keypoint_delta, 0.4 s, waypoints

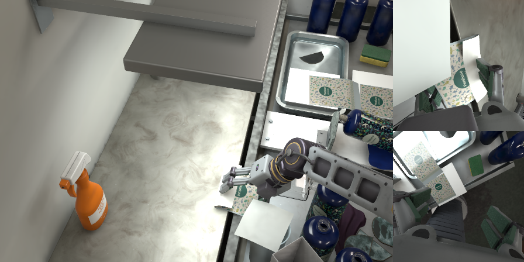R 633 736 1057, 0 100 0, 86 0 51, 112. L 99 946 594, -54 83 14, -80 -56 21, 84. Camera 1032, -1 76 65, 100 1 0

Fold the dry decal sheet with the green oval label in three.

R500500500500500500500500500 L478482506539546489552502485
